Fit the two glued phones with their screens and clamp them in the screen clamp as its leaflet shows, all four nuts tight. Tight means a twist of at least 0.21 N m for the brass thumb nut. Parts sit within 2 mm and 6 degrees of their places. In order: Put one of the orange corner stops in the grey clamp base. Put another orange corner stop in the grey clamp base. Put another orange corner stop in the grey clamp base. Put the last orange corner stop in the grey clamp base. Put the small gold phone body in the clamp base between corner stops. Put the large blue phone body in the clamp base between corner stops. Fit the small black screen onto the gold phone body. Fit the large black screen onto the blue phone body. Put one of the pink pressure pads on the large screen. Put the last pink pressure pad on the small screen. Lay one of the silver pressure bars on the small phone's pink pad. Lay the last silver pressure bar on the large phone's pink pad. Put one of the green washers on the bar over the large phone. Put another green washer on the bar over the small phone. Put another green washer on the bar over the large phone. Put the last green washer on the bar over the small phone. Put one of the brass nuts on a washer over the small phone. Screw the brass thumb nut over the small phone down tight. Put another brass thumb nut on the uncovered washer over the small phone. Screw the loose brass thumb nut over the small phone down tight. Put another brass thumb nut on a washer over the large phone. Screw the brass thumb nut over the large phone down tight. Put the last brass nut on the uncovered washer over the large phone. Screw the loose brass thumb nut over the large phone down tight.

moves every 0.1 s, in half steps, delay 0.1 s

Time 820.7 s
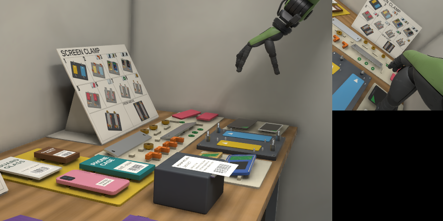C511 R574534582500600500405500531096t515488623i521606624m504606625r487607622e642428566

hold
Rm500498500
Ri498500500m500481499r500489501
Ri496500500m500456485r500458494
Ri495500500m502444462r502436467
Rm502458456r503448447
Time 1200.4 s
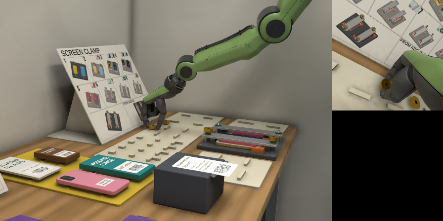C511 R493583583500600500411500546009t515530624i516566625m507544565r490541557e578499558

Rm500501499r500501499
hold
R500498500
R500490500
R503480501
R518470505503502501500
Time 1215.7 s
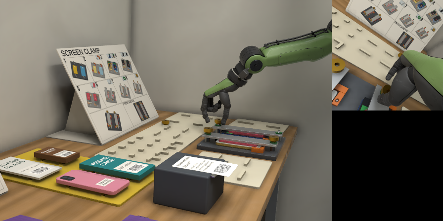C511 R541574575501600500409501542023t517518625i515569625m507544574r490540566e634503568

R525498473500488500500t500509499
R571500469500484500500t497501500
R566500487500490500500t496497501
R526500509500500500500
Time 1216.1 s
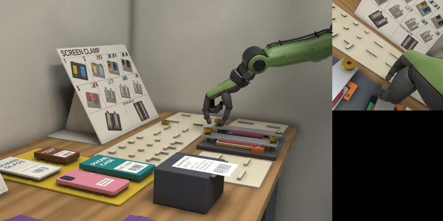C511 R545574570500600500406500535014t519528623i515569625m507544574r490540566e638502567

R496500522500506500500t498497501
R492502524499508498500i498500500
R501502526499508498500
R511502527
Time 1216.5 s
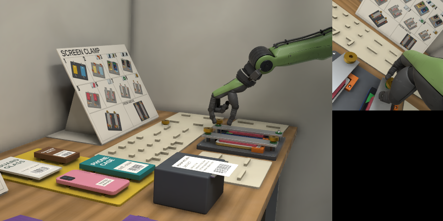C511 R547574572500600500407500537018t515524624i517571626m507544574r490540566e640500569

R517502522i498497500
R521502517502502499500i499493499
R525502515i500490499
R520502518499504498500i501488498
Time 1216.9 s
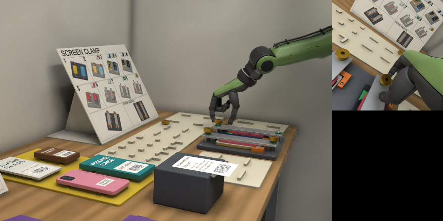C511 R549574576499600500408500538022t515524625i514578626m507544574r490540566e641499571

R481500530500514500500i501488498
R440500536500520500500i501490498
R440498515i500499500
R469500487500500500500i500504501
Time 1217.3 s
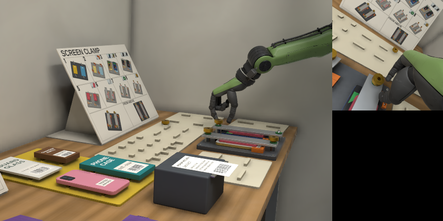C511 R546574581500600500411500546016t515524625i515565624m507544574r490540566e637499573

R496498476500492500500
R500498476
R497498478500494500500t508502500
R488498479t509503500i500501500
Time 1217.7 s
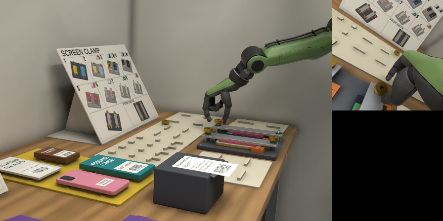C511 R544574579500600500410500544019t510522624i515569625m507544574r490540566e635501571

R482498484500496500500
R478498486t508506499
R477498487499496503500t506509499
R482500481499496503500t503510498
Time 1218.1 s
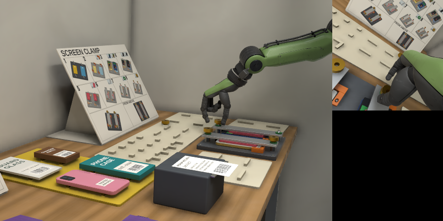C511 R541574575501600500409501542024t517518625i515570625m507544574r490540566e634503568

R527500472500488500500t500508499
R571500469500484500500t496500500
R564500488500490500500t495497501
R526500509500502500500
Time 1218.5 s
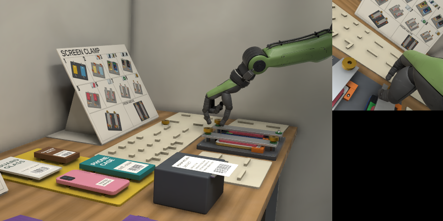C511 R545574570500600500406500535014t519527624i515570625m507544574r490540566e639502567

R497502521500506500500
R491502526501508497500t499499500
R490502528501508497500i498499500
R487502528500510500500
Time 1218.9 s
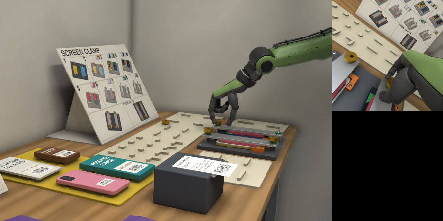C511 R547574572500600500407500536018t515524625i516571626m507544574r490540566e640500569

R491500518i498497500
Ri499497499
Ri500499500
hold
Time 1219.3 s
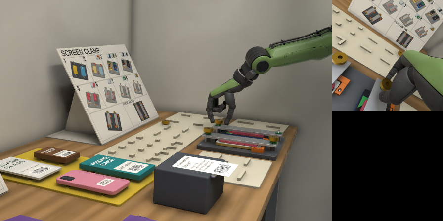C511 R546574576500600500409500540018t515524624i514569626m507544574r490540566e638501570

R497500499
hold
R506500498
R521500498500498500500
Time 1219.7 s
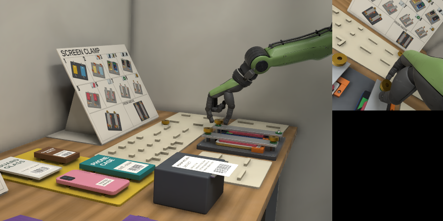C511 R545574575500600500409500540018t515524624i515570626m507544574r490540566e637501570

R526500499500496500500
R525500505
R525502512i501495499
R528502517501502497500i501492498
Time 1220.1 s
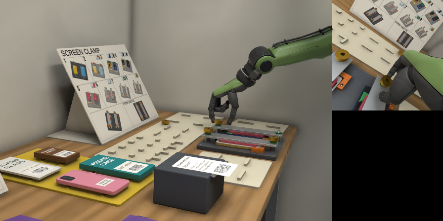C511 R548574575499600500408499539021t515524624i514576626m507544574r490540566e641499571

R506502523501508497500i501490498
R458500534500518500500i501490498
R436498527500518500500i500496500
R457500500500506500500i500501501
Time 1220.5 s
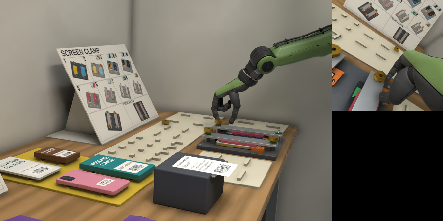C511 R548574580500600500410500544017t515524624i515568624m507544574r490540566e639498573

R486500480500494500500i500503501
R500498476501492502500t503502500
R499498477500494500500t507502500
R493498478500494500500t507503500
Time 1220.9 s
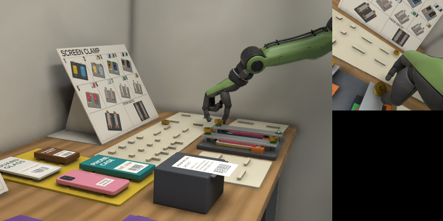C511 R543574579500600500410500544019t510522624i515569625m507544574r490540566e635501571

R484498480t507503500
R480498485t508505500
R477498487499498503500t507507499
R474498484499496503500t505510499
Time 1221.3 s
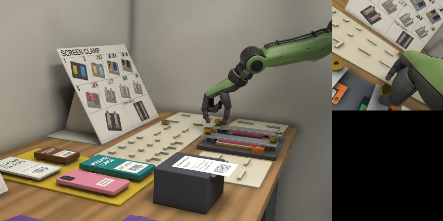C511 R542574575501600500409501542024t515518625i515569625m507544574r490540566e634502568

R500498476500492500500t502511499
R553500468500484500500t499507499
R574500477500486500500t496499500
R546500500500496500500t496496500
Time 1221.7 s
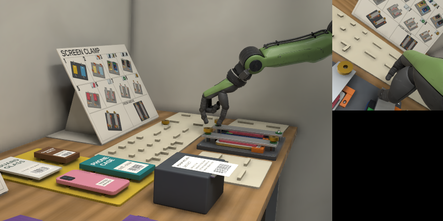C511 R543574571500600500407500537014t519528624i515569625m507544574r490540566e636503566

R507500517500504500500
R494504523500506500500
R498504526499508498500
R506502527
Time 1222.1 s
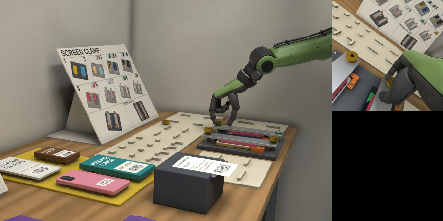C511 R547574571499600500407499536018t516524624i517571626m507544574r490540566e640500568

R514502524501506497500i498498499
R520502518i498495499
R523502516i498492499
R526502516i499489499
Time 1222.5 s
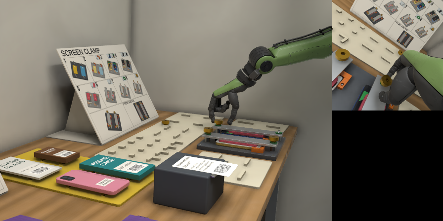C511 R549574576500600500408500539022t516524624i514577626m507544574r490540566e641499571

R504502524500508500500i501488499
R456500535500518500500i501489498
R433498526500518500500i500497499
R454500500500506500500i500503500
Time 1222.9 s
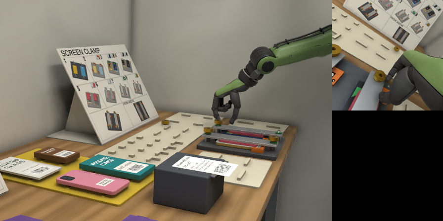C511 R549574581500600500410500544016t515524624i515566625m507544574r490540566e639498573

R486500480500494500500i500504501
R500498476501492502500i500503501
R499498477500494500500t507502501
R493498478500494500500t508503501i500501500
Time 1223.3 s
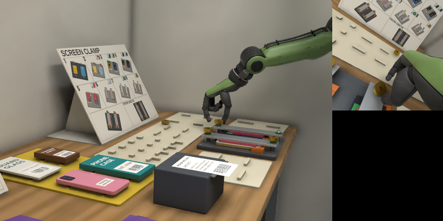C511 R543575579500600500410500544019t509522624i515569625m507544574r490540566e635501571

R485498481t508504500
R483498485t508506500
R478498486499498503500t507508499
R473500485499496503500t505510499
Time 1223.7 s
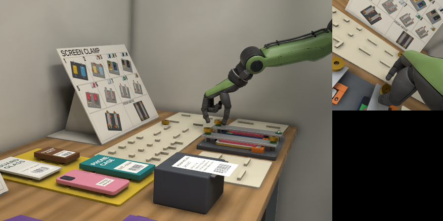C511 R542574575501600500409501542024t515518625i515570625m507544574r490540566e634502568

R500500478501492502500t502510498
R553500468500484500500t499505499
R575500475500486500500t496498500
R546498500500496500500t496496501
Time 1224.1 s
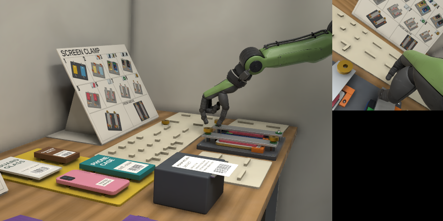C511 R543575571500600500407500536014t520528624i515570625m507544574r490540566e636503566

R507498517500504500500
R494504523501508497500t498498500i499498500
R491504526499508498500
R487502528500510500500
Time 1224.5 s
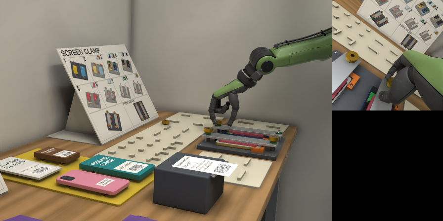C511 R547574571500600500407500536018t516524625i517572626m507544574r490540566e640501568

R490502524500508500500i498497499
R493500514
hold
Ri500499500
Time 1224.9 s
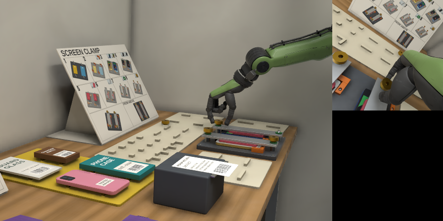C511 R546575576500600500408500540018t515524624i514570625m507544574r490540566e638501570

R497500499i500500501
R506500498
R518500498500498500500
R524500500500496500500
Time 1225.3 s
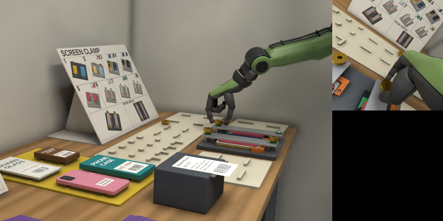C511 R546575575500600500408500540018t515524624i515570626m507544574r490540566e638501570

R524500503i501498499
R526502509
R530502516501502497500i501492498
R505502525501508497500i501489498
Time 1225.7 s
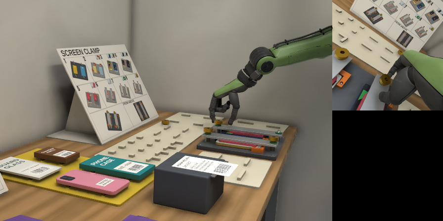C511 R549574576499600500408499538022t515524624i515577626m507544574r490540566e641499572

R459500535500518500500i501489498
R435498525500518500500i500496499
R457500500500506500500i500502501
R486500480500494500500
